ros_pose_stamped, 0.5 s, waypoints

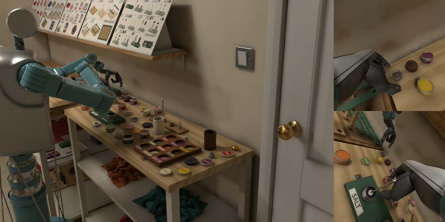R 478 106 103, 14 -1 -99, 85 50 12, 21, tips 15 22 125, 15 71 125, 7 44 73. L 654 326 83, -1 -39 -92, -100 0 1, 42, tips 15 -7 124, 15 -86 125, 6 -43 74. Base. Camera -211 -1596 656, 51 79 -34, 83 -55 -4
right_pose: {position: {x: 0.4779, y: 0.1055, z: 0.1031}, orientation: {x: 0.497, y: 0.865, z: 0.034, w: 0.064}}
right_gripper: {position: 0.0209}
right_thumb: {thumb_x: 0.0150, thumb_y: 0.0219, thumb_z: 0.1247}
right_index: {index_x: 0.0151, index_y: 0.0714, index_z: 0.1254}
right_middle: {middle_x: 0.0066, middle_y: 0.0442, middle_z: 0.0726}
left_pose: {position: {x: 0.6545, y: 0.3265, z: 0.0833}, orientation: {x: 0.693, y: -0.693, z: 0.139, w: 0.144}}
left_gripper: {position: 0.0424}
left_thumb: {thumb_x: 0.0147, thumb_y: -0.0072, thumb_z: 0.1244}
left_index: {index_x: 0.0153, index_y: -0.0860, index_z: 0.1254}
left_middle: {middle_x: 0.0063, middle_y: -0.0431, middle_z: 0.0744}
base: {forward: 0.0000, left: 0.0000, turn_left: 0.000}

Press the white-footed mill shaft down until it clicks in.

right_pose: {position: {x: 0.4854, y: 0.1046, z: 0.0716}, orientation: {x: 0.496, y: 0.856, z: 0.032, w: 0.141}}
right_gripper: {position: 0.0203}
right_thumb: {thumb_x: 0.0152, thumb_y: 0.0216, thumb_z: 0.1239}
right_index: {index_x: 0.0148, index_y: 0.0714, index_z: 0.1253}
right_middle: {middle_x: 0.0066, middle_y: 0.0431, middle_z: 0.0742}
left_gripper: {position: 0.0421}
left_thumb: {thumb_x: 0.0146, thumb_y: -0.0073, thumb_z: 0.1244}
left_index: {index_x: 0.0148, index_y: -0.0862, index_z: 0.1254}
left_middle: {middle_x: 0.0063, middle_y: -0.0431, middle_z: 0.0745}
